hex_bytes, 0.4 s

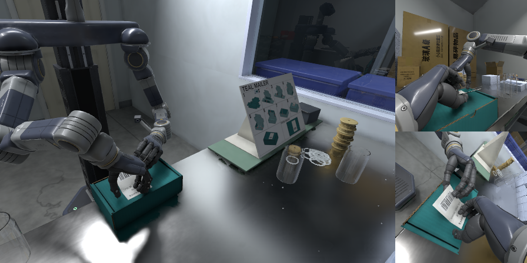R -175 440 444, -8 99 -9, 72 12 68, 41, tips 15 18 124, 21 74 125, 4 75 125, -13 76 121, -28 77 110. L -184 419 527, -46 43 -78, -38 70 61, 18, tips 15 -29 124, 21 -62 125, 4 -62 125, -13 -63 122, -27 -65 109. Base. Camera 1275, 2 49 87, 100 -5 0

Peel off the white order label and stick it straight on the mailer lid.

8008008008008008007A08008008007FD80F8008008008008008008008008008007F1805803800800800D458037EF80C800800800800800800800800800800800800800800800
